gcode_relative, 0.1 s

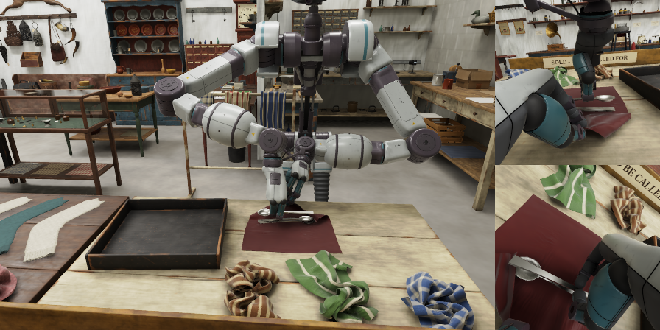R 575 -121 835, -27 0 -96, 96 0 -27, 0, tips 24 44 133, 28 67 135, 8 55 81. L 475 -98 841, 43 -42 -80, -90 -28 -34, 0, tips 20 -49 154, 30 -63 155, 5 -61 155. Base. Camera 1575 -107 1402, -93 -11 -36, -11 99 -2

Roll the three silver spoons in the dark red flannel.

T1 G91 G1 X0.5 Y0.2 Z-2.0 A0.0 B0.0 C0.0 S0.5
